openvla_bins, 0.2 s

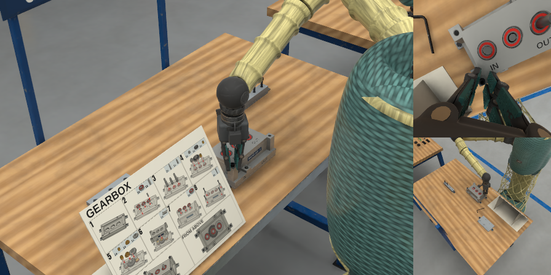R 74 66 1817, 2 80 60, 99 -9 9, 17. Base. Camera 1242, -2 -80 -60

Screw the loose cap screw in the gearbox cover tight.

128 128 128 126 66 81 39 128 128 128
